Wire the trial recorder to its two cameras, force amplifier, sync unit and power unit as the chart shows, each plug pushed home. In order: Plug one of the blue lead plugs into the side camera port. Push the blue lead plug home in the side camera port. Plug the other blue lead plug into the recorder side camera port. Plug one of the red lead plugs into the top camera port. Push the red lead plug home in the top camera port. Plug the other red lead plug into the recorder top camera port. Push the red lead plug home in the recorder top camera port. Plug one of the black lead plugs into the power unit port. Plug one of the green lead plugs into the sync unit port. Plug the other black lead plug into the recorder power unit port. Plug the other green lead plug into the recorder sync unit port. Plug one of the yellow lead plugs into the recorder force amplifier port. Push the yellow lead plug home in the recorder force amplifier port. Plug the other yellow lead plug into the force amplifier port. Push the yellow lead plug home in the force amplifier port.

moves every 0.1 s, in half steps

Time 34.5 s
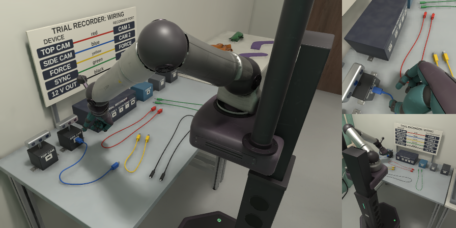C532 R428642450439580499548537579012t515527625i515566626m506544574r490540566l479539560e497540378

R519444492
R511468496
hold
hold
R503498500
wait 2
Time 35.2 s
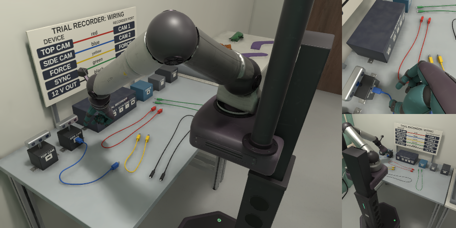C532 R430636449439580500549537579012t515527625i515566626m506544574r490540566l479539560e502535376

R498498499499500502500
R489500494498500506500
R473502489495498513500
R455504480492496519500e488502509
R436502475489496530500e485502513
R419500470489496537500e480504515
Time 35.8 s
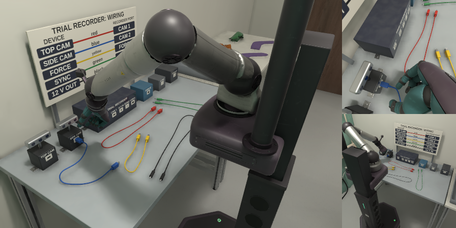C532 R423637446433574496544544578012t515527625i515566626m506544574r490540566l479539560e500535378

R406494467487498546500e478504521
R397486470488502551500e475504526
R393476475487508559500e473502532
R394468483489516563500
R402460499491526567500e465504541
